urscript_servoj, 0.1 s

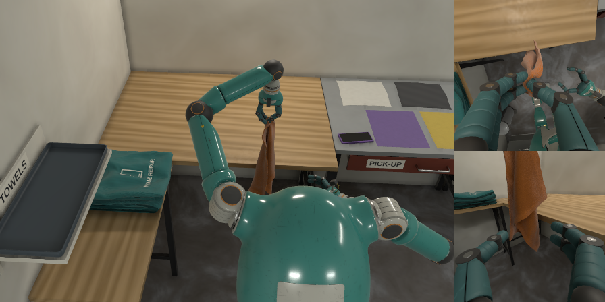R joints 27 55 -32 127 20 -6 113, 453 -66 834, 60 79 -7, 80 -61 0, 69, tips 0 -44 145, 12 43 147, -12 42 147. L joints 134 55 -71 85 104 -103 141, 541 98 1088, 15 0 -99, -21 -98 -3, 0, tips 0 3 145, 12 -10 146, -12 -10 146. Torso joints 386. Base. Camera -869 194 2074, 77 3 -63, 5 -100 0
servoj([0.4721, 0.9534, -0.5548, 2.2172, 0.3517, -0.1017, 1.9640]) # right
rq_move(115) # right
set_thumb([0.000, -0.044, 0.145]) # right
set_index([0.012, 0.043, 0.147]) # right
set_middle([-0.012, 0.042, 0.147]) # right
servoj([2.3329, 0.9551, -1.2469, 1.4911, 1.8141, -1.7897, 2.4529]) # left
rq_move(255) # left
set_thumb([0.000, 0.003, 0.145]) # left
set_index([0.012, -0.010, 0.146]) # left
set_middle([-0.012, -0.010, 0.146]) # left
set_torso([0.386])
set_base([0.000, 0.000, 0.0000])

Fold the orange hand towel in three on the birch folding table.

servoj([0.4907, 0.9903, -0.5671, 2.2277, 0.3737, -0.1046, 1.9785]) # right
rq_move(113) # right
set_middle([-0.012, 0.043, 0.147]) # right
servoj([2.3384, 0.9674, -1.2549, 1.5079, 1.8223, -1.7823, 2.3699]) # left
rq_move(254) # left
set_thumb([0.000, -0.022, 0.129]) # left
set_index([0.012, 0.009, 0.137]) # left
set_middle([-0.012, 0.008, 0.137]) # left
set_base([0.000, 0.000, 0.0001])
